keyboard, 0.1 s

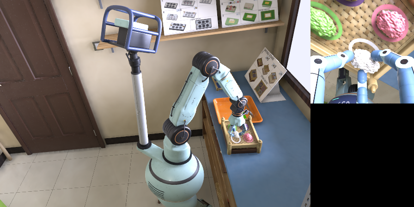R 356 1073 1087, 0 100 1, 9 1 -100, 35, tips 0 -25 146, 22 13 146, -22 13 146. Base. Camera 1181, -8 58 81, 99 14 0

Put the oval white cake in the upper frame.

> f7 w1 x15
